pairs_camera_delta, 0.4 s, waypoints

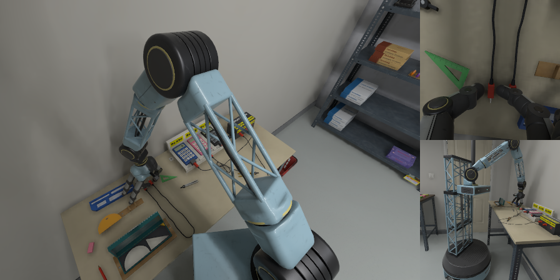R -295 206 945, 1 66 76, -70 54 -47, 19, tips 0 -22 175, 30 124 157, 0 21 178, -30 125 157. Base. Camera 1737, 0 -65 -76

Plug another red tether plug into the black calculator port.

position x=+0 y=+2 z=+1 rotation rx=-0.1 ry=+0.0 rz=+0.1 grip=-6 thumb thumb_x=+0 thumb_y=+4 thumb_z=+0 index index_x=+0 index_y=+0 index_z=+0 middle middle_x=+0 middle_y=-4 middle_z=+0 ring ring_x=+0 ring_y=+0 ring_z=+1
